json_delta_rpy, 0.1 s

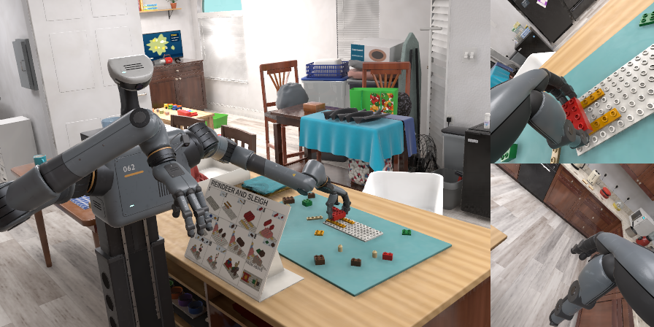R 495 -102 408, 0 0 -100, 100 0 0, 96, tips 17 -13 122, 29 106 123, 6 107 125, -18 107 121. L 161 751 53, -1 0 -100, -8 -100 0, 58, tips 17 -8 123, 27 -82 124, 6 -82 124, -13 -42 57. Base. Camera 1423 -632 862, -76 57 -30, 62 78 -8

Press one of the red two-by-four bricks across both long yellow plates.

{"left": {"position": {"x": 0.0, "y": 0.1, "z": -0.7}, "grip": 0.45}}
